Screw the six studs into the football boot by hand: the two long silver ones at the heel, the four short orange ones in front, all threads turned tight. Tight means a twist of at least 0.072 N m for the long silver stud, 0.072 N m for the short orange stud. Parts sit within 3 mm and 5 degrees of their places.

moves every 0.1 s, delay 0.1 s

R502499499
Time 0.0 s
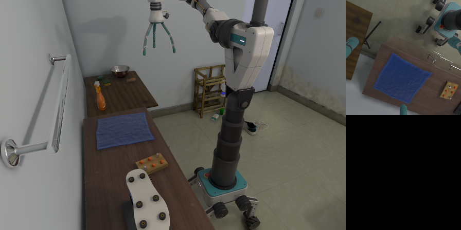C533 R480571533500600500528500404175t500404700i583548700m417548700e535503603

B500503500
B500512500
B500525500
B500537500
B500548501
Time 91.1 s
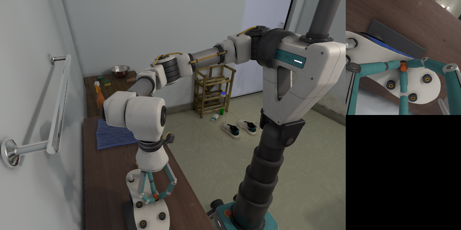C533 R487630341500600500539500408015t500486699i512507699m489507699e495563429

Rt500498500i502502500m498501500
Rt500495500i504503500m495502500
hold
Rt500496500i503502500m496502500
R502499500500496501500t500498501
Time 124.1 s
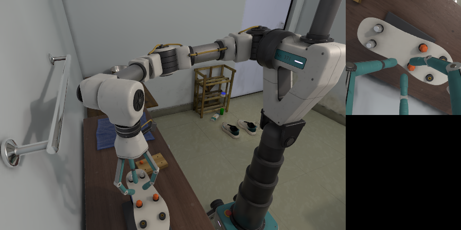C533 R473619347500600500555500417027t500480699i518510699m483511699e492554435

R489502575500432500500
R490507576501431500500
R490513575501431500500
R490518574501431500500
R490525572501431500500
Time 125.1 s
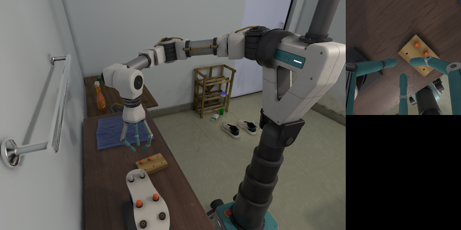C533 R464639404500600500559500580027t500480700i518510699m483510700e498560486

R498550525500437501500
R499545516500444501500
R500534508500456501500
R501525504500468500500
R501514501500481500500
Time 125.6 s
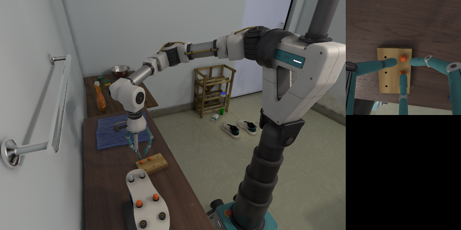C533 R463656412500600500490500600027t500480700i518510699m483510700e501565490

hold
hold
hold
hold
R501503499
R502508498
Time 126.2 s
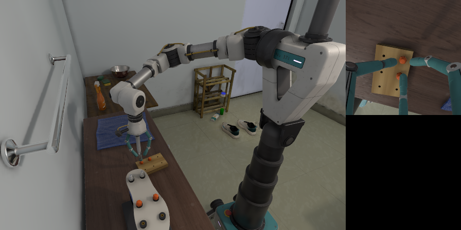C533 R463658412500600500482500598027t500480700i518510699m483510700e501566490

R502513498
R502516499
R502517499
R502516499t500504500i498499500m503498500
R501512499t500506500i496498500m505497500
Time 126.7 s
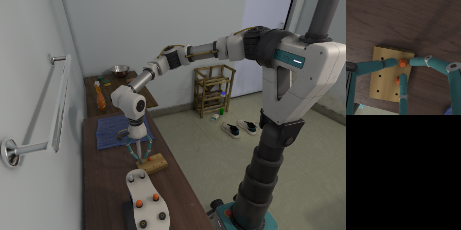C533 R464664411501600500482500598027t500480700i518510699m483510700e501569489

R501508499t500506500
R501504499t500505500i496498500m505497500
Ri496497500
Ri496497500
R501501500t500506498i494497498m506496498
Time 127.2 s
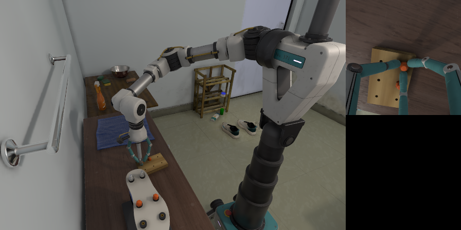C533 R464667411500600500482500598014t500487700i512507700m488507700e501570488

Rt500511496i489494495m513492495
Rt500513495i486492494m516491493
Rt500511496m515492494
Rt500512495i485491494m516491493
Rt500513495i485491493m517490493
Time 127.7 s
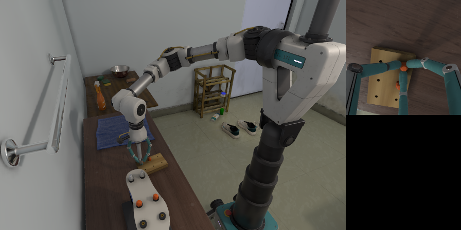C533 R463667411500600500482500598011t500489699i511507699m490506699e501570488

R501498500
R501494500t500512496
R501488500
R502478499
R502468498
